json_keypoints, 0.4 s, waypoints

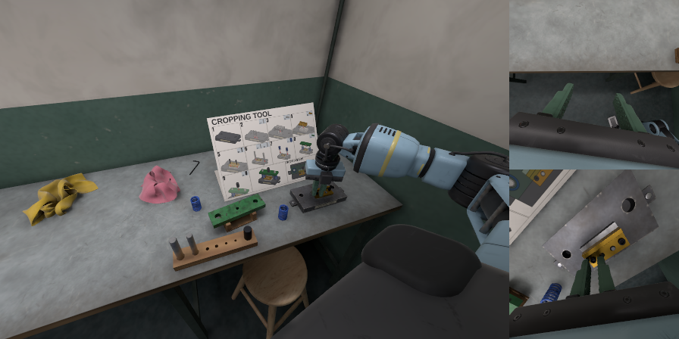R 462 -480 61, 0 0 -100, -62 -79 0, 13. L 461 330 146, 42 -20 -89, -44 -90 0, 68. Base. Head -32 39. Camera 176 -45 546, 66 -41 -63, -53 -85 0
{"right": {"points": [462.4, -480.0, 181.4, 472.5, -467.2, 61.4, 452.3, -493.0, 61.4]}, "left": {"points": [411.2, 353.9, 252.4, 442.0, 290.1, 146.1, 480.6, 369.0, 146.2]}, "base": [0.0, 0.0, 0.000], "head": [-0.558, 0.682]}

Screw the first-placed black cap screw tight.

{"right": {"points": [462.2, -482.2, 189.4, 472.8, -467.9, 69.4, 451.5, -496.6, 69.4]}, "base": [0.0, -0.2, 0.000]}
